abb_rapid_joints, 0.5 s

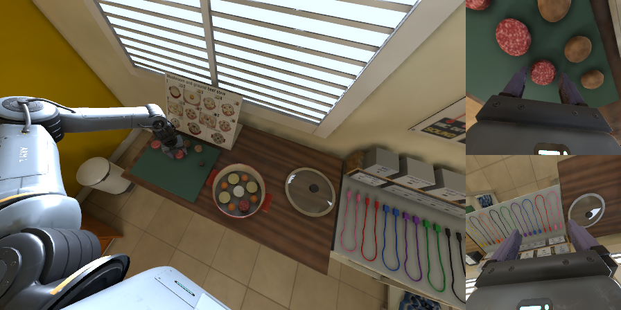R joints -10 135 5 103 -70 41 117, 413 -491 1196, 0 0 -100, 0 100 0, 94. L joints 88 68 -123 96 -56 -4 -15, 402 460 816, 0 0 -100, 75 -66 0, 63. Torso joints 765. Base. Head 29 64. Camera 214 30 1557, 38 21 -90, 48 -88 0
T_ROB_R: MoveAbsJ [-10.2,134.7,5.0,102.7,-69.5,40.5,116.6], vmax, fine, tool0;
T_ROB_R: g_MoveTo 94.0;
T_ROB_L: MoveAbsJ [87.9,68.4,-122.8,96.1,-55.7,-4.3,-14.9], vmax, fine, tool0;
T_ROB_L: g_MoveTo 63.4;
Set_torso [765.1];
Set_base [0.0,0.0,0.0];
Set_head [28.6,64.0];

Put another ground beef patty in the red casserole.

T_ROB_L: MoveAbsJ [87.2,68.0,-122.8,95.5,-55.0,-4.2,-15.0], vmax, fine, tool0;
T_ROB_L: g_MoveTo 42.6;
Set_base [-0.1,-0.2,0.0];
